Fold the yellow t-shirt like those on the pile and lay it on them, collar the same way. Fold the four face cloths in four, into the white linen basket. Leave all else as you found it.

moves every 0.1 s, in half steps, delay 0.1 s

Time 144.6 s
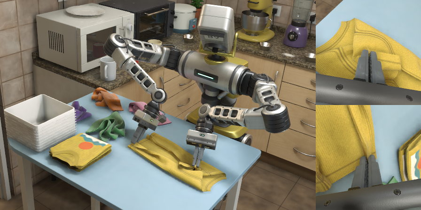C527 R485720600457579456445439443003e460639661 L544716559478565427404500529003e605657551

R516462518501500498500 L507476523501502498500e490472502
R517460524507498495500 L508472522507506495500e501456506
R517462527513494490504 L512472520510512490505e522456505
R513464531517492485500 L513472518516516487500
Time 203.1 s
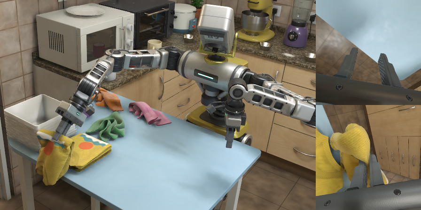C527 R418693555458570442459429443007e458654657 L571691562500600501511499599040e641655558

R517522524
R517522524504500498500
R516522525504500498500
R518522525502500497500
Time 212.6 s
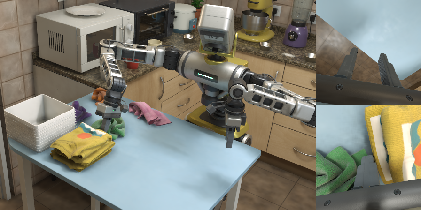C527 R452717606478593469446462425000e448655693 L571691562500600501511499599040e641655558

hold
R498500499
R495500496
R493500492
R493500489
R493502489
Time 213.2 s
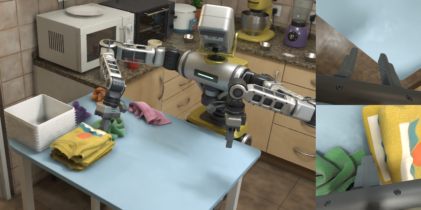C527 R452717606478593469446462425000e448655692 L571691562500600501511499599040e641655558

R492502491
R492502491
R490502490
R492502491
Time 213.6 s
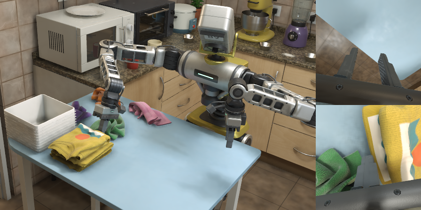C527 R450717604478593469446462425000e448656690 L571691562500600501511499599040e641655558

R495502493
hold
R498502499
hold
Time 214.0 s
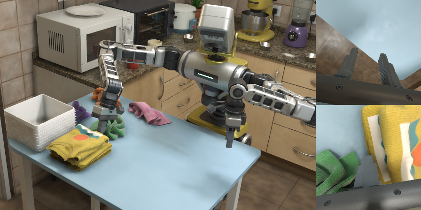C527 R449717602478593469446462425000e448656689 L571691562500600501511499599040e641655558

hold
R507494508
R516486515503500500510
R523468519508500496508
R526456518512500492507
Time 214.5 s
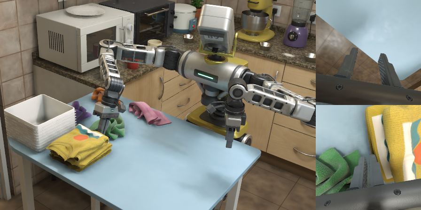C527 R450716604478593470446463425007e448655690 L571691562500600501511499599040e641655558

R527446514514500488500e505470491
R527444511517500488508e507466482
R527444508517500488500e508466473
R529448505517500488506e507474475
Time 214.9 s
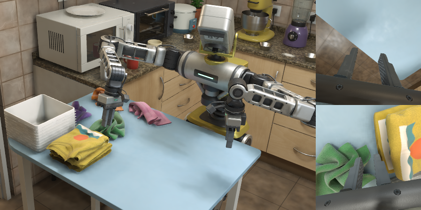C527 R457704607486597481443476421021e449649689 L571691562500600501511499599040e641655558

R533454503517500488500e508476471
R538458500517500488500
R545462495514500488500
R547466492513500490509
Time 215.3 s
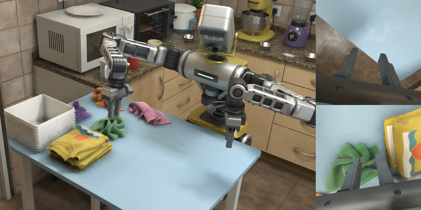C527 R463695608493599491442489419027e451644683 L571691562500600501511499599040e641655558

R539474493512500492500
R528482494509500495500
R515492497
R506498499501500498500
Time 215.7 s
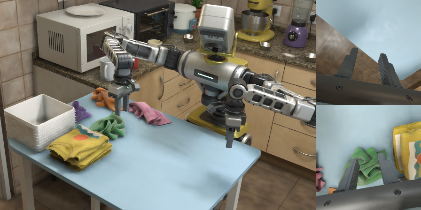C527 R472689606500600501441500419036e453641676 L571691562500600501511499599040e641655558

R500500500
hold
hold
hold
L490500515500494500500
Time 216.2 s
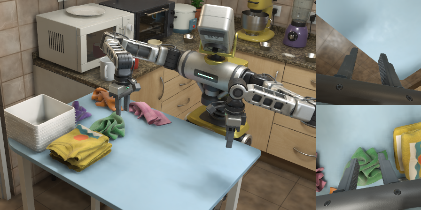C527 R472689606500600501441501419036e453641675 L571691562500600501511499599040e641655558

L477502532501488498500
L462502551501482496500
L454504561504478495500
L452504567504476495500
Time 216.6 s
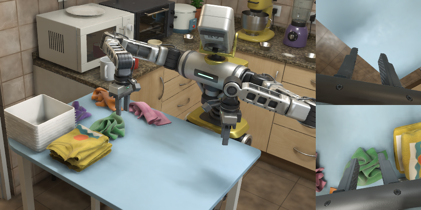C527 R472689606500600501441501419036e453641675 L568691566501600501505499600040e635654556

L452506569504476495500
L454506571504476495500
L455508569507474495500e427480495
L455508569507474495500e427482498
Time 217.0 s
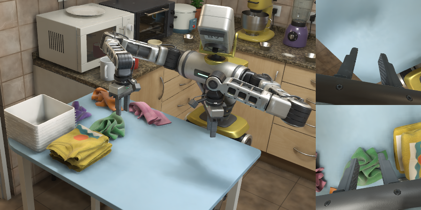C527 R472689606500600501441501419036e453641675 L557692583505600504485497599040e619651553

L457508570504474495500
L457508570504476495500
L458508569504476495500
L458510572505474497500
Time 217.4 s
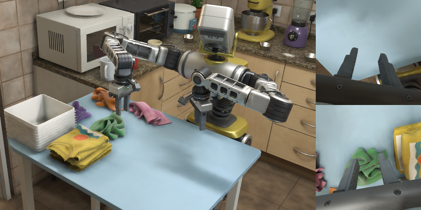C527 R472689606500600501441501419036e453641675 L547694597508599508467495594040e603648553

L458510574505474497500
L457510576504476495500
L456510580504476495500
L457512583505476497500
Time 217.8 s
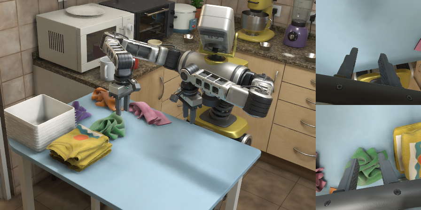C527 R472689606500600501441501419036e453641675 L538696613509599513450493586040e586646557

L457514583504474498500
L459516580504474498500
L462516577504476495500
L465518572504476495500
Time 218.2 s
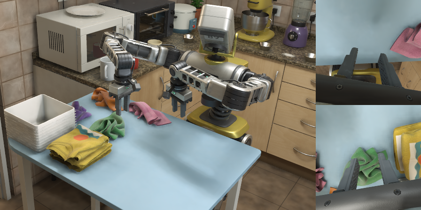C527 R472689606500600501441501419036e453641675 L529699631509598517435493576040e570645565

L469522567505476497500
L475526557505476497500
L480530548504480498500
L484548539501488498500
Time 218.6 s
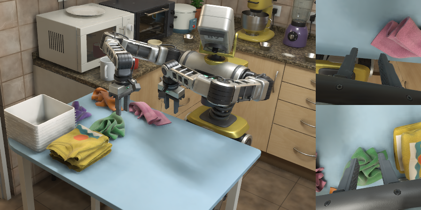C527 R472689606500600501441501419036e453641675 L523704645509597522422493563040e559646574

L488564531
L493560522
L497546513
L499526504
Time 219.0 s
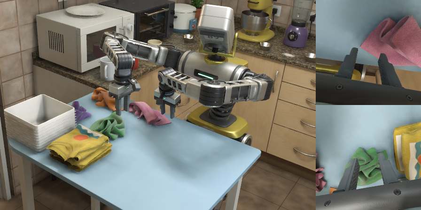C527 R472689606500600501441501419036e453641675 L520715652509597523419494559040e553651579

L499508502
hold
hold
L502500497
L505502494
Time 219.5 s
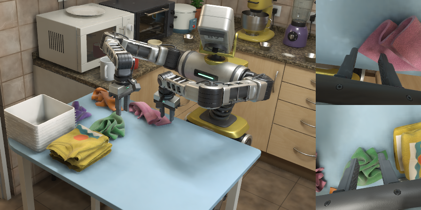C527 R472689606500600501441501419036e453641675 L520719653509597523419494559040e552653580

L508504493
hold
hold
L499502502
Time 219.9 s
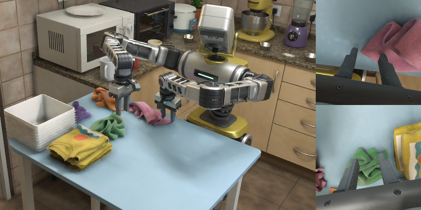C527 R472689606500600501441501419036e453641675 L521719652509597523419494559040e553653578

L499504502
hold
hold
L500502500
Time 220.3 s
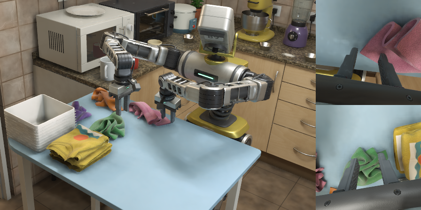C527 R472689606500600501441501419036e453641675 L521720652509597523419494559040e553653579

hold
L502502501
L502502501
hold
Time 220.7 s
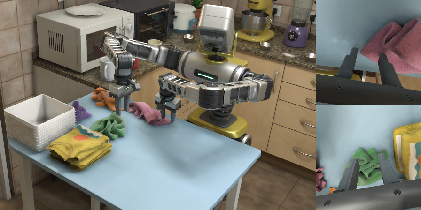C527 R472689606500600501441501419036e453641675 L521720652509597523419494559040e553653579

L500502500
L500502500
L499504502502500501496
L498502503
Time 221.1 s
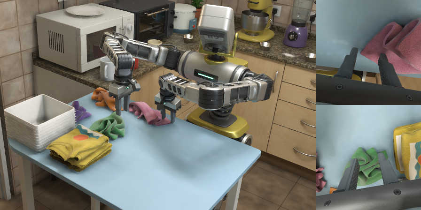C527 R472689606500600501441501419036e453641675 L521721652509597523419494559038e553654579

L496500502500500500496
L495500503
L496502505500500500496
L498504503
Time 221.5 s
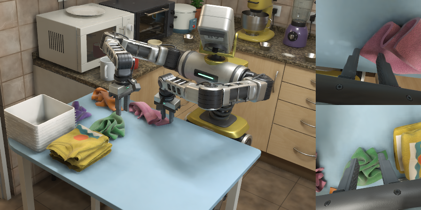C527 R472689606500600501441501419036e453641675 L520721653509597523419493559028e552654579

L498504503500500500496
L496504502
L495502503500500500496
L496502505
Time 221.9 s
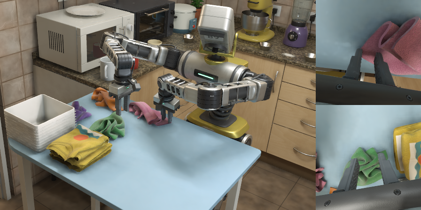C527 R472689606500600501441501419036e453641675 L519722653509597523419493559020e552654580

L498502503500500500496
L498504503
L498504503500500500494
L496504505
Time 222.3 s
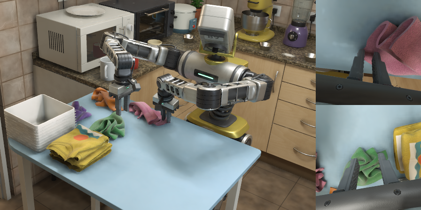C527 R472689606500600501441501419036e453641675 L519722654509597523419493559016e551655581

L496504505500500500497
L496504505
hold
L497504500
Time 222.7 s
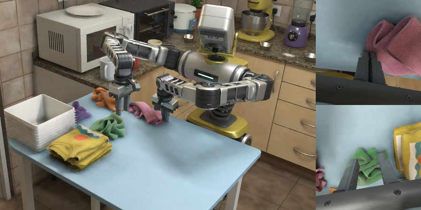C527 R472689606500600501441501419036e453641675 L518722655509597523419493559004e550655582

L499504502500500500495
L500506500
L500506500
hold
hold
L500504500
hold
L500506500
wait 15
L501494498
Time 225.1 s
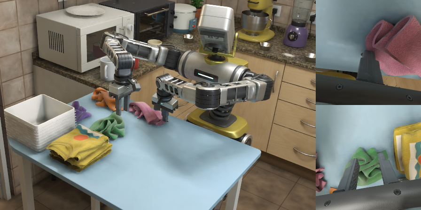C527 R472689606500600501441501419036e453641675 L518722655509597523419493559000e550655582

L502486497500500500510
L504486498498508503508
L505488497495516506508
L505492497491522508500
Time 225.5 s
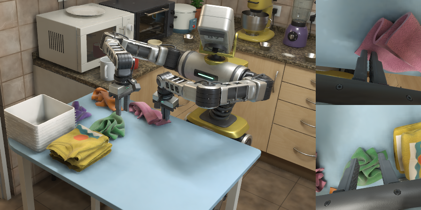C527 R472689606500600501441501419036e453641675 L519720655508597522422493562009e550654582

L507496498488528511511
L506498499490530512500
L506498499490530512510
L508498499488530511500
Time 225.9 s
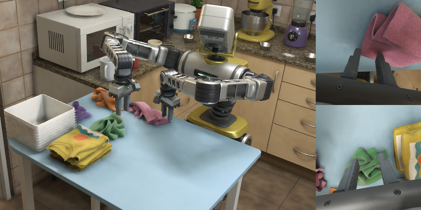C527 R472689606500600501441501419036e453641675 L520719654504599513436492577039e550650583

L507498501488528511505
L504500501491522508500
L503500500495516506500
hold
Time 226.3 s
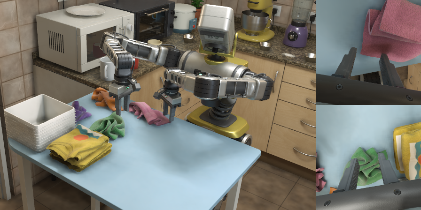C527 R472689606500600501441501419036e453641675 L521719654498600506452494588044e549647586

hold
L500500500500500500500
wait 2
L499502502
L496504505
L496506505
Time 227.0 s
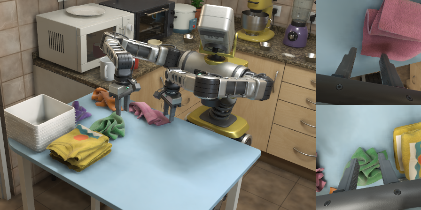C527 R472689606500600501441501419036e453641675 L521719654497600505454494589044e549647586

L499506502
hold
hold
L500502500
L500504500
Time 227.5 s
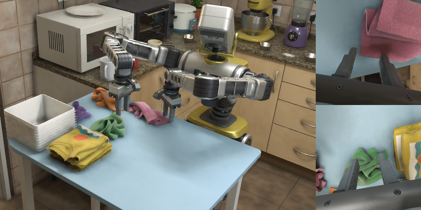C527 R472689606500600501441501419036e453641675 L521720655497600506454494589044e548648587

L500506500
hold
L499504502
L499504502
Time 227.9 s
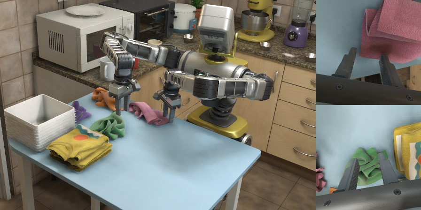C527 R472689606500600501441501419036e453641675 L521721655497600505454494589044e548648587

L500506500
L500506500
L500506500
L500506500500500500496
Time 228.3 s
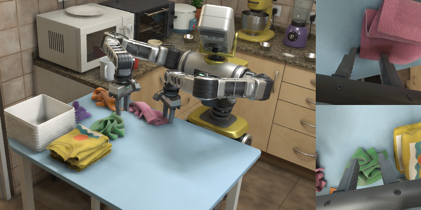C527 R472689606500600501441501419036e453641675 L521722655497600505454494589044e548648587

L500506503
L499506504500500500495
L498506506
L496504505500500500495
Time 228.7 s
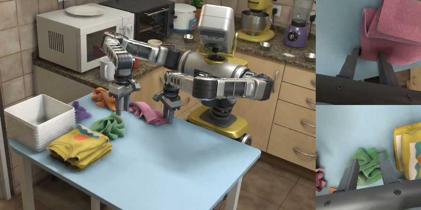C527 R472689606500600501441501419036e453641675 L521723655497600506454494589036e547649587

L498504503
L498504503500500500496
L496504505
L498504503498500499497
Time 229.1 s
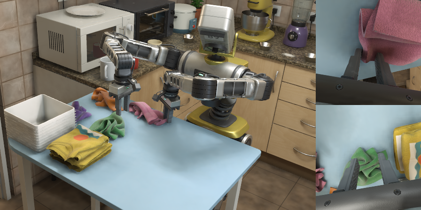C527 R472689606500600501441501419036e453641675 L520723656497600506454493589026e547649588

L499504504
L499504504500500500495
L498506506500500500500
L499504504500500500497
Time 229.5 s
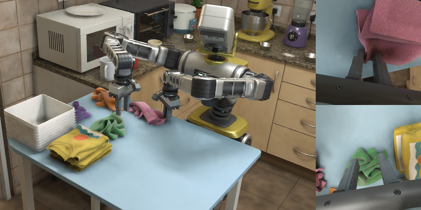C527 R472689606500600501441501419036e453641675 L520723657497600506454494589018e546649589

L498504506
L498504503498500499495
L498504503
L498506503500500500497
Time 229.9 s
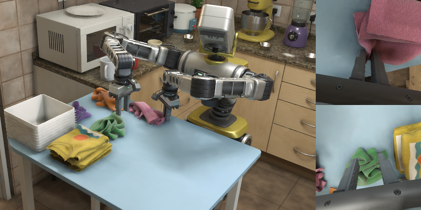C527 R472689606500600501441501419036e453641675 L519723658497600505454494589011e546649590

L498504506
L498506506500500500496
L498504506
L498508499
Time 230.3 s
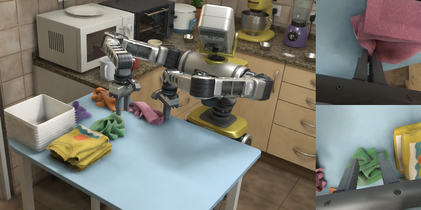C527 R472689606500600501441501419036e453641675 L518722659496600506454493589005e545649591

hold
L500502500
L500502500500500500490
hold
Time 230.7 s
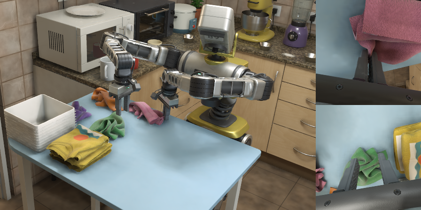C527 R472689606500600501441501419036e453641675 L518723659497600505454494589005e545649591

L500504500
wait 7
L500506500
hold
hold
L502486494497500498500
L504470488495500496500
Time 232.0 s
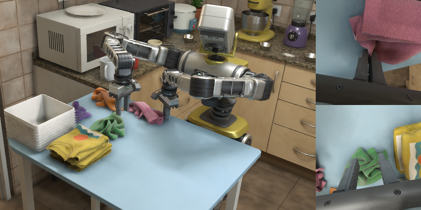C527 R472689606500600501441501419036e453641675 L518723659497600505454494589004e545650591

L506452479494500495500
L510440472492504494500
L510434465495510496500
L511438460498514499500
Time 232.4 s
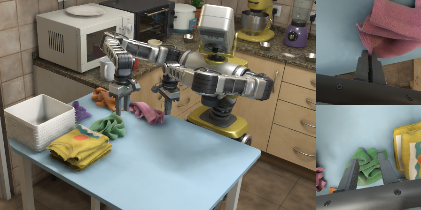C527 R472689606500600501441501419036e453641675 L520714655500600501455499589004e547645590

L511442455500516500500
L512444453498518499500
L513446449498518499500
L514448447500518500500
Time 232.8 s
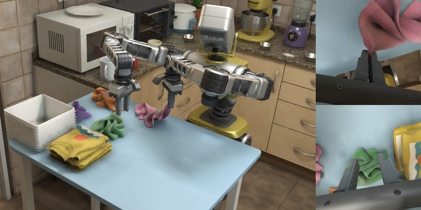C527 R472689606500600501441501419036e453641675 L522699645501600500467500594004e554639582

L515448446500518500500
L514448444498518499500
L514448444498518499500
L512450446500518500500
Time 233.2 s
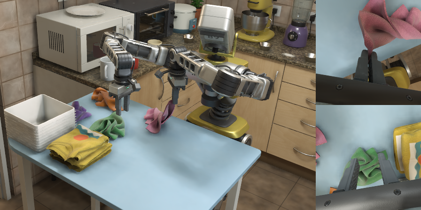C527 R472689606500600501441501419036e453641675 L525690635501600500478500597004e563636573

L512450446500520500500
L512452446500524500500
L512452443500524500500
L512452443498524499500e543486481
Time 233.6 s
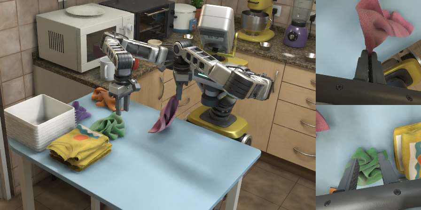C527 R472689606500600501441501419036e453641675 L528678621500600500494500600004e572635567

L512452443498524499500e550468489
L512452443500526500500e556460494
L511454442500526500500e553468494
L512454440500524500500e548470498
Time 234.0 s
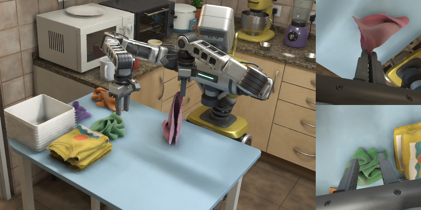C527 R472689606500600501441501419036e453641675 L531667609500600500512500599004e583630564

L511454442500524500500e549466503
L512454443500526500500e548464508
L512454440500526500500e544466509
L510454439500526500500e540468511
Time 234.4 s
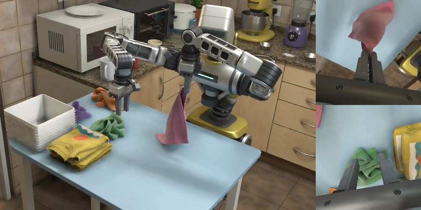C527 R472689606500600501441501419036e453641675 L533658597501600500529499596004e594623565

L509456441498526499500e533472513
L511456442497526500500e529472515
L509456441499528502500e525474517
L509458441500528500500e521476519
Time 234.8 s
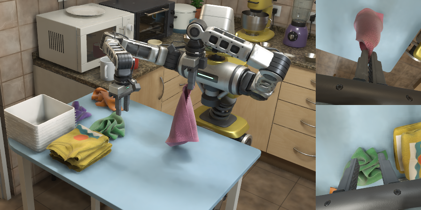C527 R472689606500600501441501419036e453641675 L535648584501600500546500589004e601617567

L508468452500522500500e512478517
L505478468500516500500e509482515
L503488484e504488508
hold
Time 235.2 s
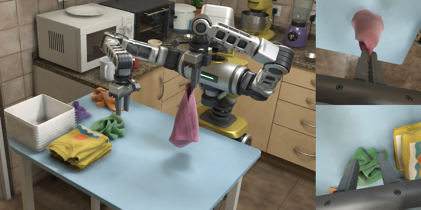C527 R472689606500600501441501419036e453641675 L537642575500600500558499582004e604612571

hold
L500502500
hold
L500500500500502500500
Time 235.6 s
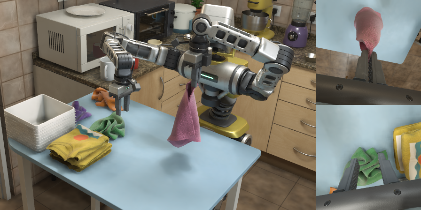C527 R472689606500600501441501419036e453641675 L537642575500600500558500581004e604612571

hold
hold
hold
hold
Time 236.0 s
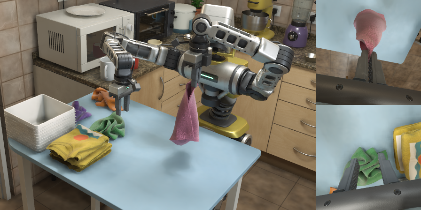C527 R472689606500600501441501419036e453641675 L537642575500600500558500581004e604612571

hold
hold
hold
hold
